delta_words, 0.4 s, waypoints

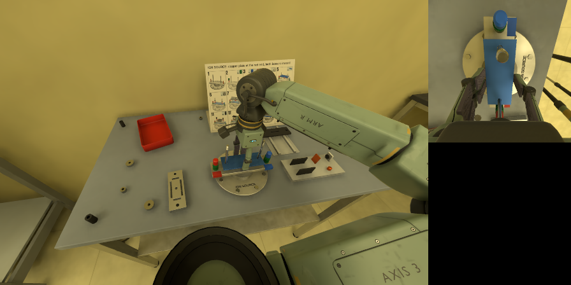R 97 394 315, 1 100 -2, 17 -2 -99, 55. Base. Head 2 45. Camera 1329, 0 71 70, 100 0 0

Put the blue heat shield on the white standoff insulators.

R down 1 open 12 B500500500
